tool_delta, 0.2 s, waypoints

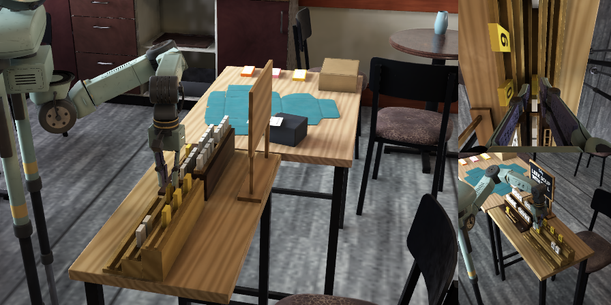R -159 733 1382, 0 100 0, -97 0 23, 19. Base. Camera 852, 0 43 90, 100 0 0

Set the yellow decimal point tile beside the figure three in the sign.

R500500504 B500500500
